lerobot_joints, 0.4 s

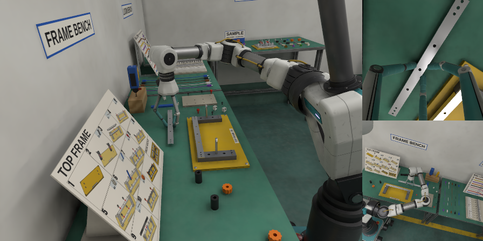R joints 123 59 -95 95 -83 96 28, 602 -283 6, 0 0 -100, -99 -14 0, 24, tips 0 -21 199, 14 9 198, -14 9 198. Torso joints 131. Base. Camera 444 651 510, 11 -88 -46, -99 -9 -7
{"j1.pos": 122.7, "j2.pos": 58.9, "j3.pos": -95.0, "j4.pos": 95.3, "j5.pos": -82.5, "j6.pos": 96.4, "j7.pos": 28.3, "grip.pos": 14, "thumb_x.pos": 0.0, "thumb_y.pos": -21.2, "thumb_z.pos": 199.3, "index_x.pos": 14.5, "index_y.pos": 9.3, "index_z.pos": 198.4, "middle_x.pos": -14.1, "middle_y.pos": 9.2, "middle_z.pos": 198.1, "t1.pos": 131.1, "forward.pos": 0.0, "left.pos": 0.0, "turn_left.pos": 0.0}

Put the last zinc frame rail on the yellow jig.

{"j1.pos": 123.4, "j2.pos": 58.7, "j3.pos": -94.5, "j4.pos": 94.9, "j5.pos": -82.0, "j6.pos": 97.5, "j7.pos": 28.3, "grip.pos": 5, "thumb_x.pos": 0.0, "thumb_y.pos": -11.5, "thumb_z.pos": 196.3, "index_x.pos": 12.4, "index_y.pos": 2.7, "index_z.pos": 196.5, "middle_x.pos": -11.9, "middle_y.pos": 2.7, "middle_z.pos": 196.2, "t1.pos": 131.2, "forward.pos": 0.0, "left.pos": -0.1, "turn_left.pos": 0.0}
